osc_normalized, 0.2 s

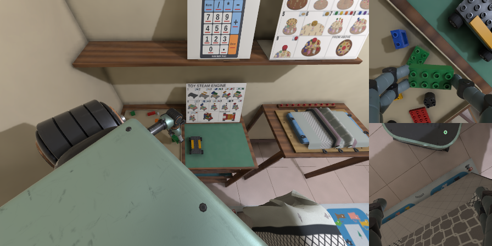R 103 -331 697, 0 0 -100, 97 26 0, 126, tips 0 -75 146, 12 74 147, -12 74 147. L 370 386 889, 0 0 -100, -8 -100 0, 57, tips 0 37 145, 12 -37 146, -12 -37 147. Base. Head 44 56. Camera 102 50 1695, 40 39 -83, 69 -72 0

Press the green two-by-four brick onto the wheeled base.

[0.000, 0.000, 0.000, 0.000, 0.000, 0.000, -1.00, 0.000, 0.000, 0.000, 0.000, 0.000, 0.000, 0.000, 0.000, 0.000, 0.159, -0.229, 0.004, 0.000, 0.000, -0.406, 0.32, 0.000, 0.000, 0.000, 0.000, 0.000, 0.000, 0.000, 0.000, 0.000, 0.000, 0.000, 0.000, 0.000, 0.000]
